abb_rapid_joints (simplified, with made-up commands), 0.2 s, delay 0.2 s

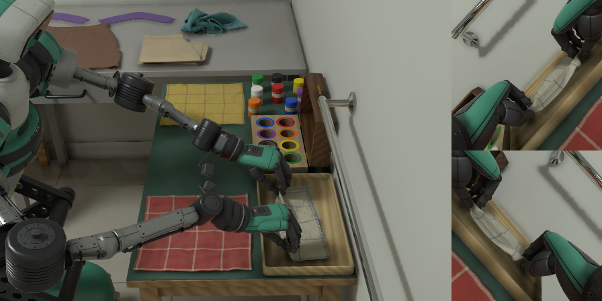R joints 92 52 -88 90 -152 32 -126, 733 -217 33, 45 -1 -89, 86 26 43, 0, tips 15 38 125, 19 52 126, 3 51 127, -13 47 122, -28 49 109. L joints 77 13 -67 76 8 -55 51, 730 -39 35, 45 -1 -89, -86 26 -44, 0, tips 16 -38 125, 23 -53 126, 4 -52 126, -13 -48 122, -28 -49 110. Torso joints 131. Base. Camera 614 -1098 898, -1 82 -58, 100 0 -2
T_ROB_R: MoveAbsJ [91.7,52.0,-87.8,89.6,-151.9,32.1,-125.8], v10, fine, tool0;
T_ROB_R: g_MoveTo 0.0;
T_ROB_R: Set_thumb [14.6,37.5,125.4];
T_ROB_R: Set_index [19.4,52.4,126.0];
T_ROB_R: Set_middle [2.8,51.0,127.5];
T_ROB_R: Set_ring [-12.9,47.3,121.8];
T_ROB_R: Set_little [-28.0,49.0,109.4];
T_ROB_L: MoveAbsJ [76.8,13.0,-66.7,76.4,8.1,-55.0,51.3], v10, fine, tool0;
T_ROB_L: g_MoveTo 0.0;
T_ROB_L: Set_thumb [16.3,-38.1,125.0];
T_ROB_L: Set_index [22.8,-53.1,126.2];
T_ROB_L: Set_middle [4.2,-52.4,125.9];
T_ROB_L: Set_ring [-12.6,-48.1,122.3];
T_ROB_L: Set_little [-27.5,-49.2,109.6];
Set_torso [130.9];
Set_base [0.0,0.0,0.0];

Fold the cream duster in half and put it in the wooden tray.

T_ROB_R: MoveAbsJ [91.3,52.9,-87.8,91.1,-152.2,32.8,-125.4], v30, fine, tool0;
T_ROB_R: Set_thumb [17.4,64.2,114.7];
T_ROB_R: Set_index [19.4,38.2,120.2];
T_ROB_R: Set_middle [4.8,41.1,122.3];
T_ROB_R: Set_ring [-12.8,47.9,121.7];
T_ROB_R: Set_little [-27.9,49.0,109.4];
T_ROB_L: MoveAbsJ [77.1,14.0,-67.9,78.2,8.9,-56.1,52.6], v40, fine, tool0;
T_ROB_L: Set_thumb [17.8,-62.6,114.5];
T_ROB_L: Set_index [19.6,-39.0,120.1];
T_ROB_L: Set_middle [4.6,-46.3,122.4];
T_ROB_L: Set_ring [-12.0,-47.3,121.6];
Set_base [0.1,0.0,0.0];
